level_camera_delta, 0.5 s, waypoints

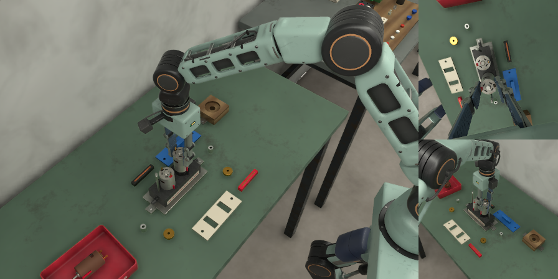R -70 864 630, 0 100 -1, -78 1 62, 38. Base. Camera 1841, 0 79 62, 100 -1 0

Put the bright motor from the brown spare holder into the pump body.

R501509500500502500490 B500500500
